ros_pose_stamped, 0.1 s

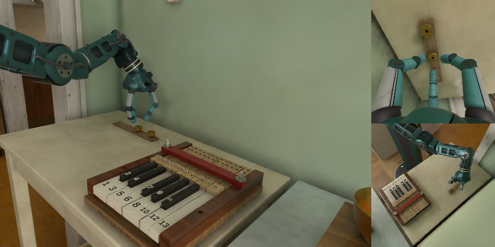R 298 576 58, 0 0 -100, -97 -22 0, 37, tips 0 -27 153, 23 13 152, -23 13 153. Base. Camera 513 -300 358, -6 94 -33, 99 8 6
pose: {position: {x: 0.2978, y: 0.5762, z: 0.0584}, orientation: {x: 0.782, y: -0.623, z: 0.000, w: 0.002}}
gripper: {position: 0.0366}
thumb: {thumb_x: 0.0000, thumb_y: -0.0266, thumb_z: 0.1527}
index: {index_x: 0.0233, index_y: 0.0134, index_z: 0.1525}
middle: {middle_x: -0.0229, middle_y: 0.0132, middle_z: 0.1528}
base: {forward: 0.0000, left: 0.0000, turn_left: 0.000}

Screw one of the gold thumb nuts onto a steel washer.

pose: {position: {x: 0.2978, y: 0.5764, z: 0.0482}, orientation: {x: 0.782, y: -0.624, z: -0.001, w: 0.002}}
gripper: {position: 0.0367}
index: {index_x: 0.0235, index_y: 0.0132, index_z: 0.1524}
middle: {middle_x: -0.0228, middle_y: 0.0135, middle_z: 0.1528}
